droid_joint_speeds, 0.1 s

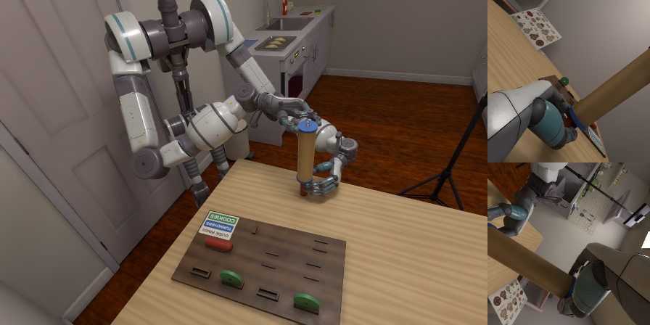R joints 52 17 -62 116 -23 -61 -29, 694 128 320, 96 -27 -3, 27 96 0, 36, tips 22 19 153, 21 96 154, 9 56 79. L joints 35 19 -7 65 105 -76 -4, 702 137 69, -37 -92 -11, -93 37 0, 23, tips 23 -36 153, 30 -80 155, 7 -80 155. Torso joints 553. Base. Camera 1195 -381 773, -68 36 -64, 55 83 -11

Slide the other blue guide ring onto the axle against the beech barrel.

[0.00, 0.00, 0.00, 0.00, 0.00, 0.00, 0.00, 0.69, 0.005, -0.018, 0.001, -0.002, 0.009, 0.001, 0.000, 0.000, 0.000, 0.00, 0.00, 0.00, 0.00, 0.00, 0.00, 0.00, 0.93, 0.000, 0.000, 0.000, 0.000, 0.000, 0.000, 0.000, 0.000, 0.000, 0.000, 0.000, 0.000, 0.00]
